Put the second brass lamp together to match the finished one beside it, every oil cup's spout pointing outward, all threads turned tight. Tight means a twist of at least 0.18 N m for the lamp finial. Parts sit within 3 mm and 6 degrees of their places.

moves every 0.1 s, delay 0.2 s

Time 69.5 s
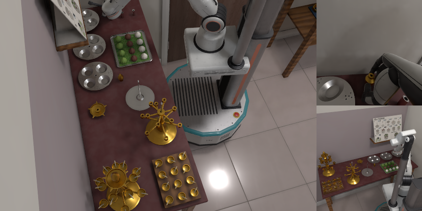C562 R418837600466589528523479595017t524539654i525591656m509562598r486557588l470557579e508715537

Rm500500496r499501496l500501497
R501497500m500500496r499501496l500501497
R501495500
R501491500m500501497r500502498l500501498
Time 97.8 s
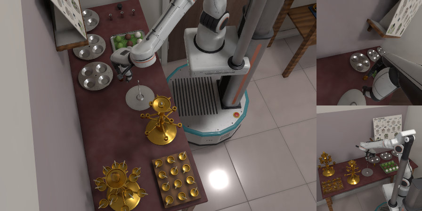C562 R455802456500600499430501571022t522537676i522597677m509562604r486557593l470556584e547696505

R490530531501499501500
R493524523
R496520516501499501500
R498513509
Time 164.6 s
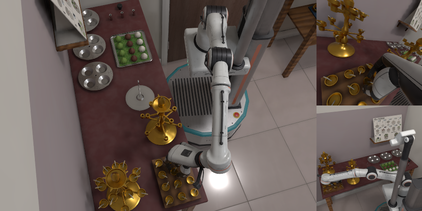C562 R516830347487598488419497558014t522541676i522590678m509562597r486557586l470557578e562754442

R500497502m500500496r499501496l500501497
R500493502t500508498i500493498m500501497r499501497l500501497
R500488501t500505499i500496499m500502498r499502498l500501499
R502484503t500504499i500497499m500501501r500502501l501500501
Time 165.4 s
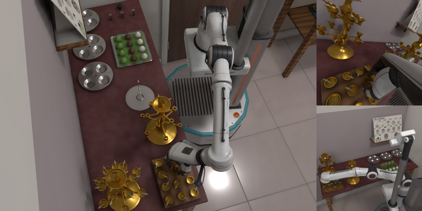C562 R517824348487598488419496558015t522541676i521591678m510563591r486560582l469559574e562750443

R525479540501506502500t500505499i501494499
R526477545501507501500t500506498i501493498m500501499r500501498l500501499
R526476547500508499500t500507498i501492498m500501497r500501497l500501498
R522475550499508498500t500508498i501491498l500501497
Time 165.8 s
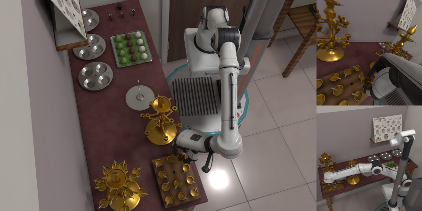C562 R524815361484598488423495564015t522541676i522591678m510562594r486559584l469557576e566731452

R517476552500508498500t500509498i501491498m500501497r499501497
R510479553501507498500l500501499
R501481554503506499500t501509498
R488484551503505499500
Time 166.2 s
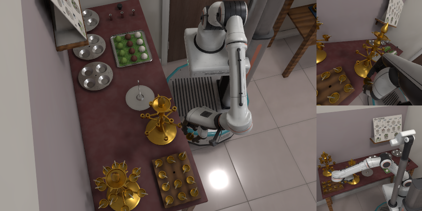C562 R534805382483598487430498572015t521541676i522590678m510564591r486560581l469559573e569712469

R475489546503504499500
R469494539
R470497530
R475499523502502500500
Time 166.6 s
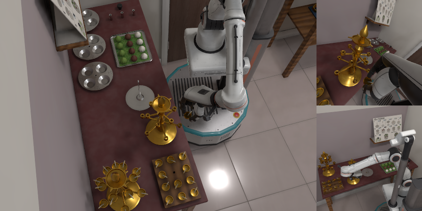C562 R529798403484598489435498576015t521541676i522590678m510564590r485561580l468559573e567701486

R482501517
R489502511
R495501505
R499500501501500500500t501508498i501493498r500501499l501500499
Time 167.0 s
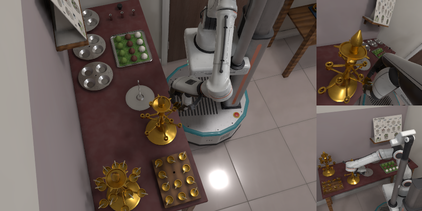C562 R519798414485598490436498577015t521541676i522590678m510564590r485561580l468559573e564698493

Rt500505499i500496499l501500500
Rt500503499m499499502r500499502l501499502
R499500501m499499503r500499503
R499502501501500500500m500499504r500499503l501499503
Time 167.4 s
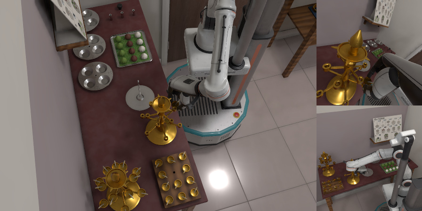C562 R517799415485599492436497577015t522541676i522591678m510564590r485561579l469560572e564698493

R499504500r500499502l501499502
R499505500
R500505501
R500504502
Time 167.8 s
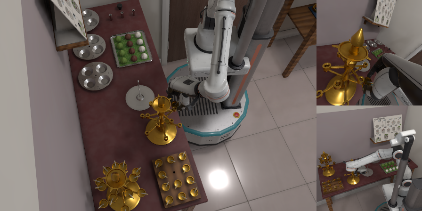C562 R517800414485599493436496577015t521541676i521591678m510563593r486559583l469558576e563698491

R500504501
R500504501
R500504501
R500503501
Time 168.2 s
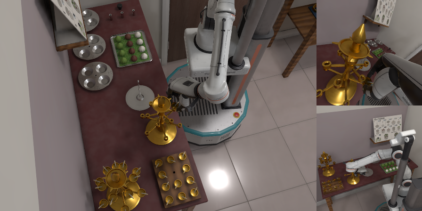C562 R517802415485599493436496577015t521541676i521591678m510563593r486559583l469558576e563699491

R500502501
R500501501
Rt500504500m499500502r500500501l501500501
hold
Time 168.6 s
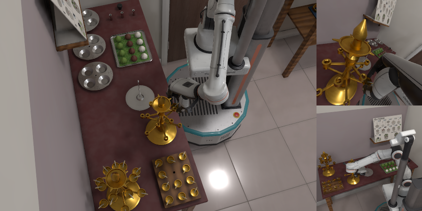C562 R517804415485599493436496577015t521541676i521591678m510563593r486559583l469558576e563699490

hold
Rt500502500i500498500m501500500
Rt500500499i500499500m501500499r500500499l500500499
Rt500499500i500501500m500500499
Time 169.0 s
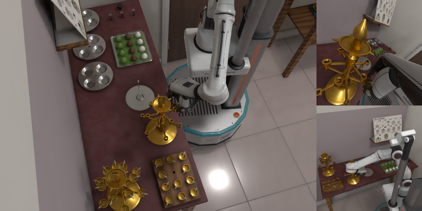C562 R517804415485599493436496577015t521541677i521591678m509562595r486559584l469558577e563699490

Rt500498500i500502500
Rt500498500i500503500
Rt500498500
Ri500502500m500500503r500499503l500500502
Rm500500507l500500504
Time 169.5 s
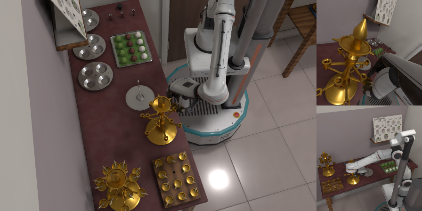C562 R517804415485599493436496577018t521539677i522593678m509562594r486559584l469557576e563699490

Ri500501500m500500507l500500504
Rm500500507r500500503l500500504
R500497501m500500503
R500494501m499500503r500500503l501500502
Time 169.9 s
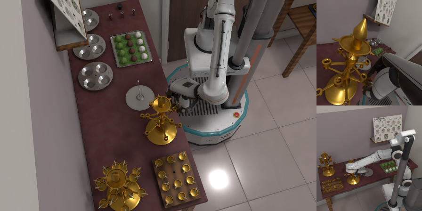C562 R517804415485599493436496577021t521538677i522596678m509562600r486558587l469557580e563699490

R503490500m499500503r500500503l501500502
R509487499500499500500r500500503
R517488494500498500500r500500503l501499501
R525492486501497499500r500499502l501499501
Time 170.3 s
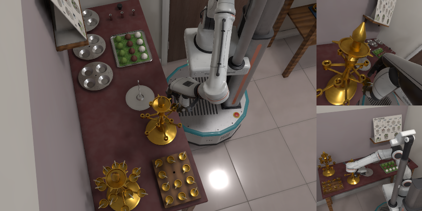C562 R517802414485599493436496577021t521537677i522596678m509561604r486558590l469557582e564698491

R530498475501495498500r500499502
R531503464501494498500l500499501
R527508456501493499500l500499501
R519513450500492499500
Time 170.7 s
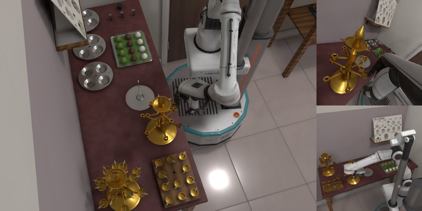C562 R528798408486599493432496574021t521537677i522596678m509561605r486557593l470556584e566700488

R509518449500491499500
R499523451500490498500
R489527455500489498500
R480528461500490498500
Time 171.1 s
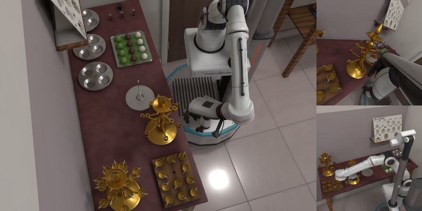C562 R537805385488599495424495564021t521537677i522596678m509561605r486557594l470555585e570713467

R476528469499491499500
R477525476499492499500
R483521484499494499500
R488518490
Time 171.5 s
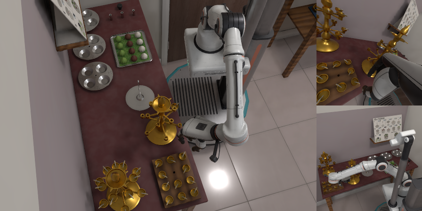C562 R530816370491600496416495554021t521537677i522596678m509561605r486557594l470555585e567723458

R494512495498498500500
R497505499
hold
hold
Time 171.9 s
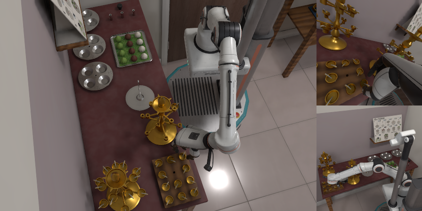C562 R526825364493600495413496549021t521537677i522596678m509561605r486557594l470555585e565728454

hold
hold
R500504500
R500508499
R500510499
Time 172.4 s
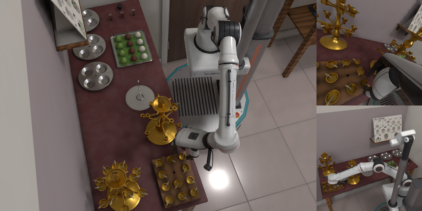C562 R525824364493600494413496549021t521537677i522596678m509561605r486557594l470555585e565728454

R500508500499501500500
R500507501
R499507501
R499505501
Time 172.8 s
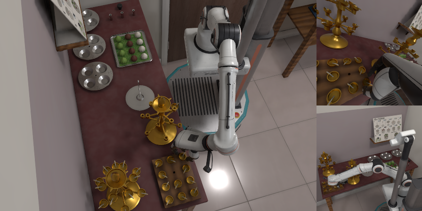C562 R525829364493600494413496550021t521537677i522596678m509561605r486557594l470555585e565730453

R500502501
Rt500499500
Rt500502500i500496499
Rt500504501i500494500
Rt500504500m499500500
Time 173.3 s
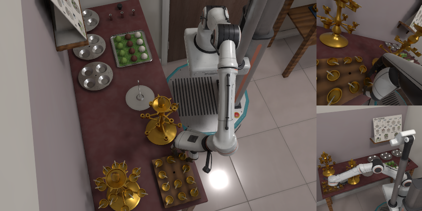C562 R525830363493600494413497550020t521538676i522596678m509561605r486557594l470555585e565731452

Rt501505500i501496500
Rt501506500i501494500
Rt500503499i500497499
R499502502t501506498i500494498m500500498r500500498l501500498
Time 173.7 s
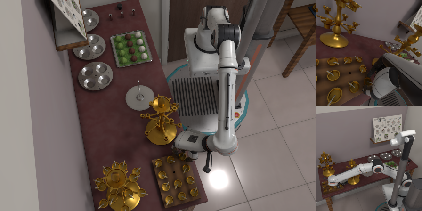C562 R526830363493600494413497550016t521540677i523591678m508561605r486557594l470555585e565730452

Rt501510497i500491497m501500495r500500496l501501496
Rt501511497i500491497r500500496
Rm501500495r500500496l501501496
Rm500500496r500500496l501501496
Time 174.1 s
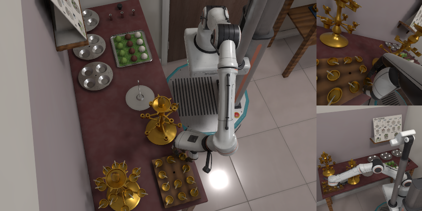C562 R526830363493600493413497550015t521540677i522589678m508562602r486557591l470556582e565730453

Ri501492498m500500496r500500496
Rm500500496r500501496l500501497
Rm500500496r500501496l500501497
R500499502m500500496r500501496l500501497
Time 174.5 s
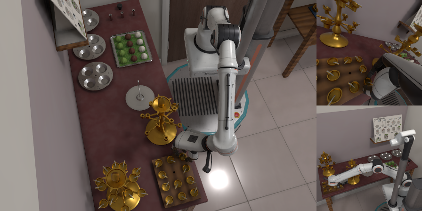C562 R525830363493600494413497550014t521540676i522589678m509562597r486557586l470557578e565730453

R500496502m500500496r499501496l500501497
R500491501
R500486501i501491498m500501497r499502498l500501498
R502483504500499501500
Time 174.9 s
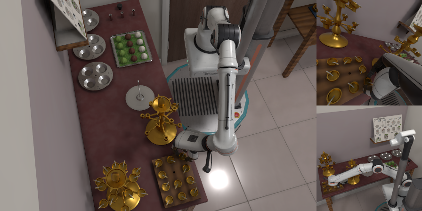C562 R525829364493600494413497550014t521541676i522589678m509562592r486558581l470559574e565730453

R505480508500498500500
R510475515500497500500m500501499r500502499
R514471522500496500500
R519468530500495500500
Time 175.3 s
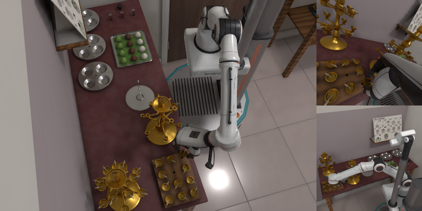C562 R528820367493600493412497547015t521541676i522590678m509563589r486560580l469559572e566723458

R522466536501494500500
R520465541501492500500
R514466545501492500500
R506469548502491500500
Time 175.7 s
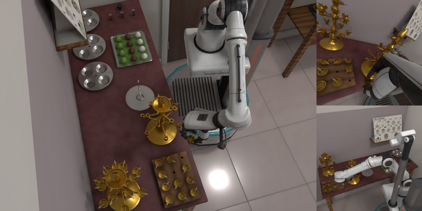C562 R535808379493599492408497540015t521541676i522590678m509564589r486561579l469559572e569711470

R499472550502490500500
R489476551502490500500
R480480550502489501500
R471486547502488501500
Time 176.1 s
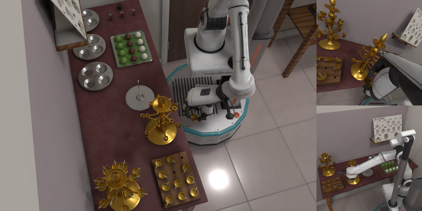C562 R537795400494599491403496525015t521541676i522590678m509564589r486561579l469559572e569697495

R465490543501487501500
R458495537501487501500
R454499530501486501500
R452505518500486501500
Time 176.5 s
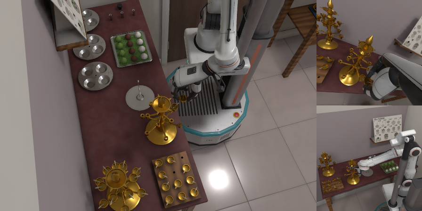C562 R523790419495599491400496506015t521541676i522590678m509564589r486561579l469559572e567691522

R453510506500486501500
R461513495500488501500
R469513490500491501500
R478512490499494502500
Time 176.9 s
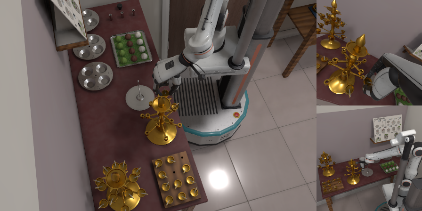C562 R504793424499600491401497484015t521541676i522590678m509564589r486561579l469559572e569691531

R485510493499497502500
R493505497499499501500
R497501499
hold
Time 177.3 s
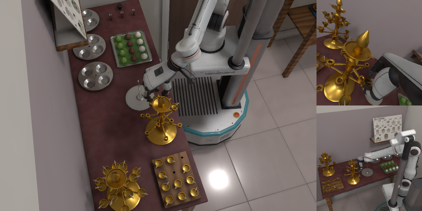C562 R496798420499600491403497476015t521541676i522590678m509564589r486561579l469559572e567691524

hold
hold
Rt500510498
R501500500
R502502500500499500500
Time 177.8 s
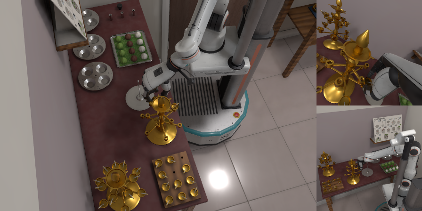C562 R495799420499600490403497476015t521541676i522590678m509564589r486561579l469559572e566691524

R502504500
R501504501
R501504501
R500504501
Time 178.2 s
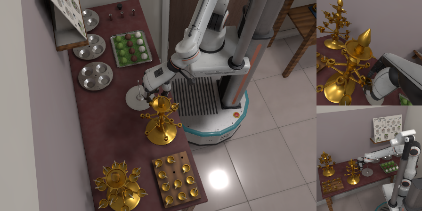C562 R496800420499600491403497475015t520541676i522590678m509564589r486561579l469559572e566691523

R500504501
R500504501
R500504501
R500504501
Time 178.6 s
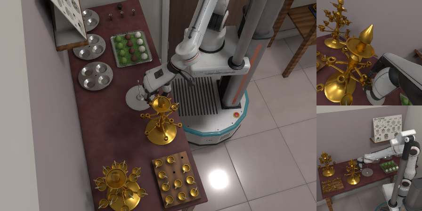C562 R496802420499600491403497475015t520541676i522590678m509564589r486561579l469559572e566691522

R500504501
hold
hold
hold
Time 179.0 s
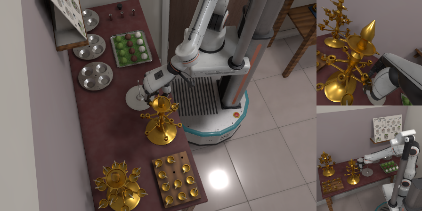C562 R496804420499600490403497475015t520541676i522590678m509564589r486561579l469559572e565691521

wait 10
Rt500507498i501493498
Rt500502500i500498500
Rt500499500i500501500
Rt500499500i500501500
Rt500498500i500502500
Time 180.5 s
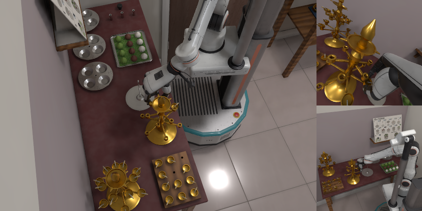C562 R496804420499600490403497475016t520540676i521591678m509564589r486561579l469559572e565691521

Rt500498500i500502500
Rt501497500i500503500
Rt501498500i500503500m500498504r500498503l501498503
Rt501499500m500499506r500499505l500498505
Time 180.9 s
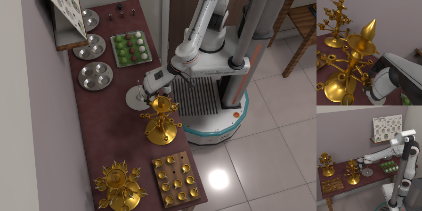C562 R496804420499600490403497475019t520538676i521593678m509564589r486561579l469559572e565691521

Rm500496508r500496507l501496506
Rm500500509r500498508l501498507
Rr500500505l500500505
R500498501m499502505r500500506l500501504
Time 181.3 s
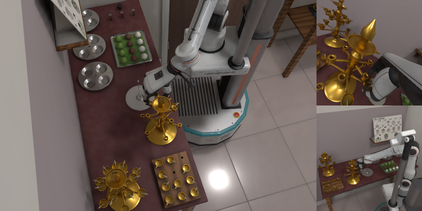C562 R496804420499600490403497475021t521537676i522596678m509561595r486559585l469557577e565691521

R500495501m499500503r500500503l501500503
R502492502m499500503r500500503l501500502
R506489506500498500500m500500503r500500502l501499502
R511486511500496501500
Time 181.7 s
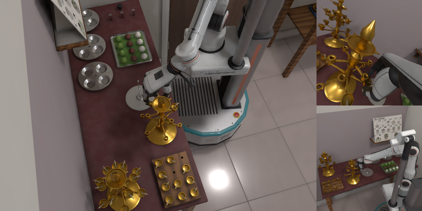C562 R496803420499600490403496475021t521537676i522596678m509561602r486557592l470556583e566691522

R521485515500494503500
R532488517500492504500
R542490517500489505500
R548492513501486505500
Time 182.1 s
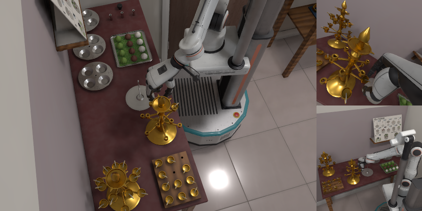C562 R503797424496599490405493468021t521537676i522596678m509561605r486557594l470555585e571691535

R549494499504484504500
R546496483508484503500
R538499467511485503500
R530502456512486502500
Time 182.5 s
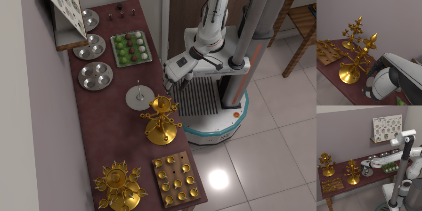C562 R523794427489599491415486449021t521537676i522596678m509561605r486557594l470555585e571693546

R522506449512486502500
R515508446511486503500
R505511446510486504500
R496515448508487505500
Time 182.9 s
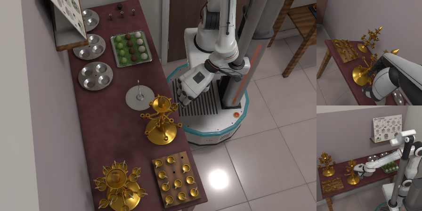C562 R534795408483598507428492431021t521537676i522596678m509561605r486557594l470555585e568691522

R487519451506487505500
R480522453505487505500
R475524455503488505500
R472525458501489505500
